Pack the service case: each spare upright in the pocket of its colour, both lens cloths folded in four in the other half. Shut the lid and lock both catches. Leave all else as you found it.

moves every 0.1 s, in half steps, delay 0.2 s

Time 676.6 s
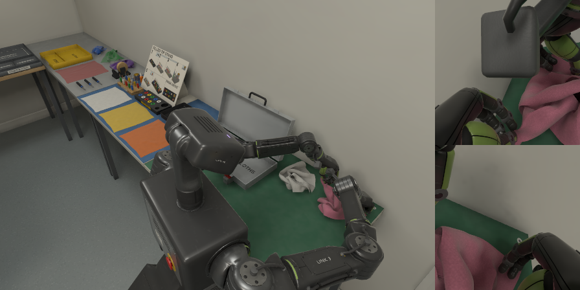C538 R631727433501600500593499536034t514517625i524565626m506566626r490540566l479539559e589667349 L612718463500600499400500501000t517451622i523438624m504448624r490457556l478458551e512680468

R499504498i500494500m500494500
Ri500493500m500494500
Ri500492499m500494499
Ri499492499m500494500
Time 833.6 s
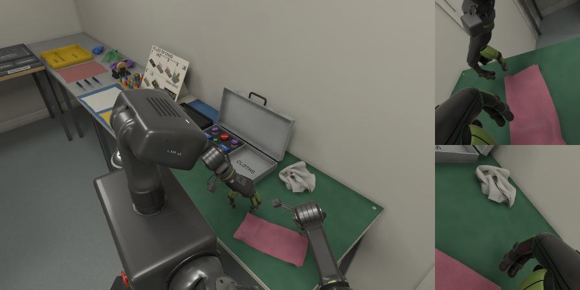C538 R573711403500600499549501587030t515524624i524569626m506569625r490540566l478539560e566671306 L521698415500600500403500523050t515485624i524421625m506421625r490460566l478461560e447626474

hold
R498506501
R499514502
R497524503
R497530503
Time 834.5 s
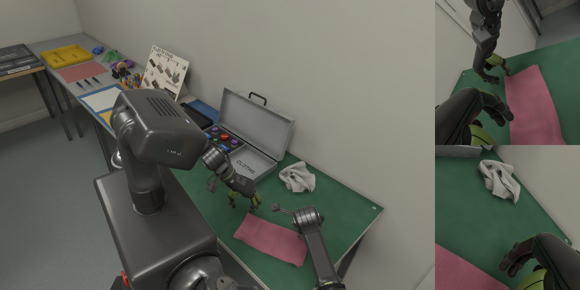C538 R573718404500600499549500587030t515524624i524569626m506569625r490540566l478539560e564673306 L521698414500600500403500523050t515485624i524421625m506421625r490460566l478461560e447626474

R499520502
R500512500
R499506498
hold
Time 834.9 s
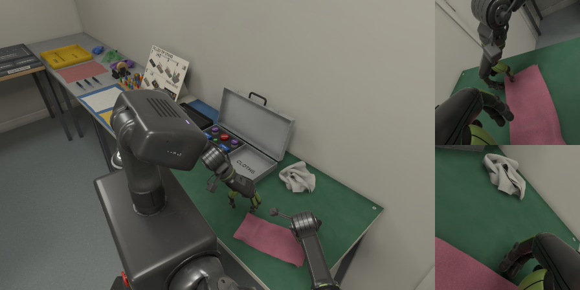C538 R573725406500600500549500587030t515524624i524569626m506569625r490540566l478539560e562676307 L521698414500600500403500523050t515485624i524421625m506421625r490460566l478461560e447626474

hold
R498498499
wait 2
R499498498501500502500
R499500498
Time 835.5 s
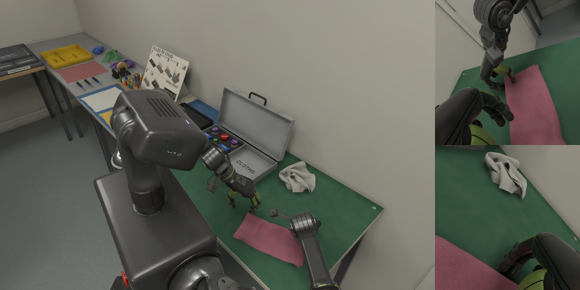C538 R573726406500600500549500587030t515524624i524569626m506569625r490540566l478539560e562677307 L521698414500600500403500523050t515485624i524421625m506421625r490460566l478461560e447626474

hold
R499502498
hold
R499502498
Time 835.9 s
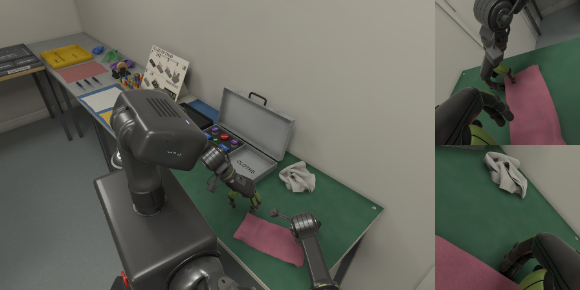C538 R573726406500600500550500587030t515524624i524569626m506569625r490540566l478539560e562677307 L521698414500600500403500523050t515485624i524421625m506421625r490460566l478461560e447626474

hold
hold
hold
Rt500505500i500494500m500495500
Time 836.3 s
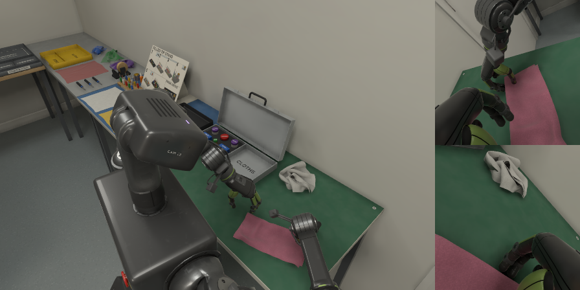C538 R573727406500600500549500587030t515524624i524569626m506569625r490540566l478539560e561677307 L521698414500600500403500523050t515485624i524421625m506421625r490460566l478461560e447626474

hold
Rt500505500i500493500m500495500
Rt500505500i500493500m500495500
Rt500505500i500493500m500495500
Rt500505500i500493500m500495500
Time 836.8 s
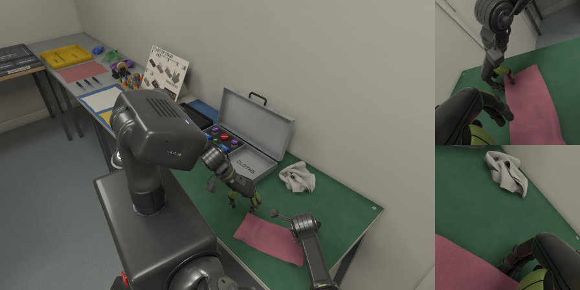C538 R573727406500600500549500587020t515529625i524562626m506564625r490540566l478539560e562677307 L521698414500600500403500523050t515485624i524421625m506421625r490460566l478461560e447626474

R499500498t500506500i500493500m500494500
Rt500506499i500492499m500494499
Rt500507499i499492498m500494499
R499502498t500508499m500495500
